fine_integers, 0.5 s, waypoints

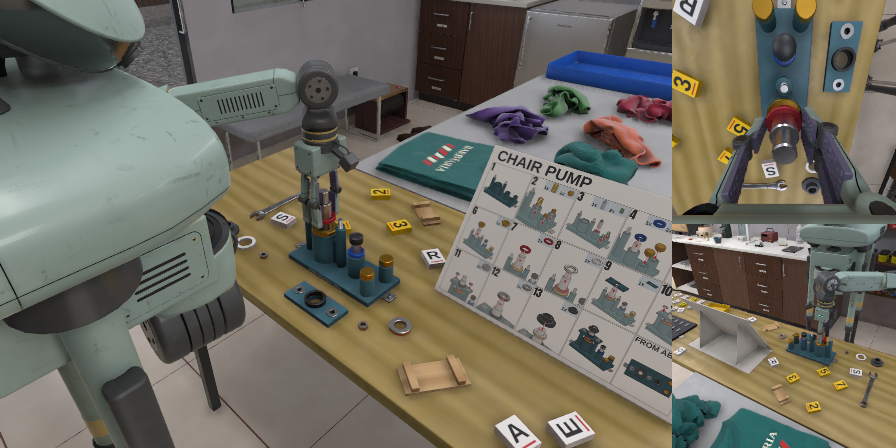R 581 133 121, 0 0 -100, -100 0 0, 45. Base. Camera 52 -452 598, 58 61 -54, 71 -70 -2
58137,13257,12149,22236,-22148,33,4462,0,0,0

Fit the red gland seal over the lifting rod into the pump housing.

58137,13242,10541,22266,-22133,46,5874,-1,-2,0
